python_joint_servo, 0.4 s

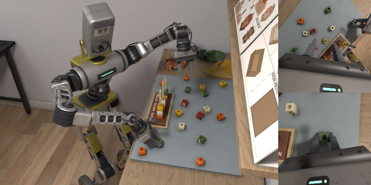R joints 104 28 -119 107 66 -31 43, 482 9 41, 39 51 -77, 80 -60 0, 29. L joints 135 68 -102 112 109 -90 21, 409 275 275, 34 -16 -93, -42 -91 0, 47. Torso joints 335. Base. Camera 1155 -653 1027, -62 51 -59, 66 75 -4
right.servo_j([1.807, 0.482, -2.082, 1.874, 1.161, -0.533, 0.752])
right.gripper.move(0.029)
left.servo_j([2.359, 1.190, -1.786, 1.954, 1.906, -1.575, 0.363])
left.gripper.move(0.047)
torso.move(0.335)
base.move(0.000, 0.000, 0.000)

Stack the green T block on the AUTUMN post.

right.servo_j([1.937, 0.484, -2.016, 1.873, 1.639, -0.549, 0.259])
right.gripper.move(0.019)
left.servo_j([2.360, 1.189, -1.786, 1.953, 1.906, -1.575, 0.363])
